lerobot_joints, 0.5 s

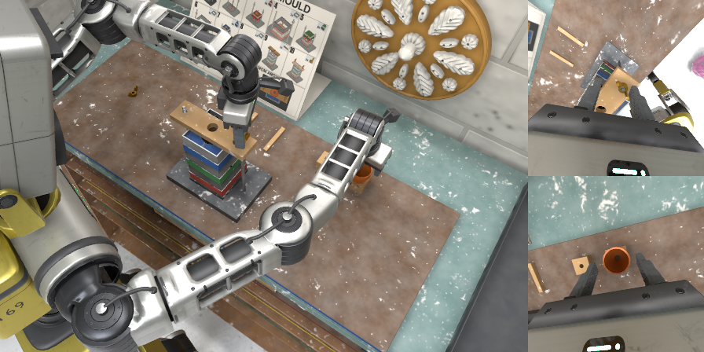R joints 88 12 -94 34 -90 68 5, 681 -164 957, 29 8 -95, 28 -96 0, 68. L joints 110 10 -96 79 -70 92 18, 453 -6 1098, 0 0 -100, -77 -64 0, 50. Torso joints 437. Base. Camera 96 -516 1893, 34 42 -84, 78 -62 0
{"right_j1.pos": 87.6, "right_j2.pos": 12.3, "right_j3.pos": -93.6, "right_j4.pos": 33.5, "right_j5.pos": -89.6, "right_j6.pos": 68.0, "right_j7.pos": 5.2, "right_grip.pos": 62, "left_j1.pos": 110.0, "left_j2.pos": 10.2, "left_j3.pos": -95.6, "left_j4.pos": 79.2, "left_j5.pos": -70.2, "left_j6.pos": 91.8, "left_j7.pos": 17.9, "left_grip.pos": 45, "t1.pos": 436.6, "forward.pos": 0.0, "left.pos": 0.0, "turn_left.pos": 0.0}

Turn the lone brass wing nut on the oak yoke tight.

{"right_j1.pos": 87.6, "right_j2.pos": 12.3, "right_j3.pos": -93.5, "right_j4.pos": 33.4, "right_j5.pos": -89.6, "right_j6.pos": 68.2, "right_j7.pos": 5.2, "right_grip.pos": 62, "left_j1.pos": 111.9, "left_j2.pos": 15.2, "left_j3.pos": -98.5, "left_j4.pos": 81.6, "left_j5.pos": -68.7, "left_j6.pos": 90.8, "left_j7.pos": 29.2, "left_grip.pos": 45, "t1.pos": 435.5, "forward.pos": 0.0, "left.pos": 0.1, "turn_left.pos": 0.0}
